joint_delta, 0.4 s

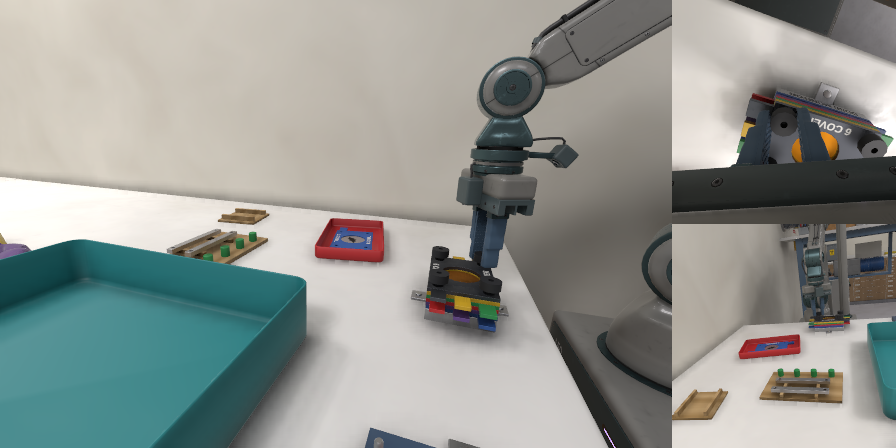R joints 31 -13 34 135 9 56 155, 334 36 62, -1 0 -100, -37 93 1, 24. Torso joints 375. Base. Camera 416 521 231, 28 -92 -28, -96 -29 2

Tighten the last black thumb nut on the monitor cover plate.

R474504479500492499375515 B500500500
